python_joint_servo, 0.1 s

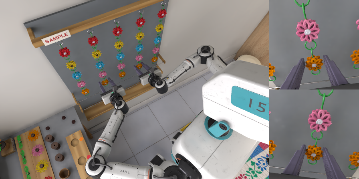R joints 83 26 -103 108 12 -92 -75, 616 -130 259, 90 -22 -38, -24 -97 0, 45. L joints 74 39 -90 102 8 -50 -99, 674 105 258, 90 -23 -38, -25 -97 0, 52. Torso joints 321. Base. Camera 144 354 1190, 34 -33 -88, -69 -73 0
right.servo_j([1.444, 0.456, -1.797, 1.888, 0.206, -1.611, -1.306])
right.gripper.move(0.045)
left.servo_j([1.287, 0.684, -1.569, 1.779, 0.145, -0.865, -1.733])
left.gripper.move(0.052)
torso.move(0.321)
base.move(0.000, 0.000, 0.000)

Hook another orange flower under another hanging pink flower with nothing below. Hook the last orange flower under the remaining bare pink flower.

right.gripper.move(0.052)
